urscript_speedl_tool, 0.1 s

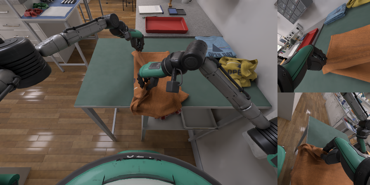R 30 370 271, -5 100 2, -90 -5 44, 0, tips 14 42 123, 17 58 126, 4 55 125, -13 48 122, -27 50 110. L -3 393 556, 12 99 9, -80 15 -59, 0, tips 16 -50 121, 22 -59 126, 5 -51 123, -13 -50 122, -27 -52 109. Base. Head 0 52. Camera 1341, 0 83 56, 100 0 0

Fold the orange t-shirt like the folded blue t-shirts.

speedl(in_tool([0.021, 0.035, 0.013, 0.00, 0.01, -0.18]), a=5) # right
rq_move(255) # right
set_thumb([0.000, 0.000, 0.000]) # right
set_index([0.000, 0.000, 0.000]) # right
set_middle([0.000, 0.000, 0.000]) # right
set_ring([0.000, 0.000, 0.000]) # right
set_little([0.000, 0.000, 0.000]) # right
speedl(in_tool([-0.015, 0.019, -0.002, -0.07, -0.04, 0.10]), a=5) # left
rq_move(255) # left
set_thumb([0.000, 0.000, 0.000]) # left
set_index([0.000, 0.000, 0.000]) # left
set_middle([0.000, 0.000, 0.000]) # left
set_ring([0.000, 0.000, 0.000]) # left
set_little([0.000, 0.000, 0.000]) # left
set_base([0.000, 0.000, 0.00])
set_head([0.00, 0.00])
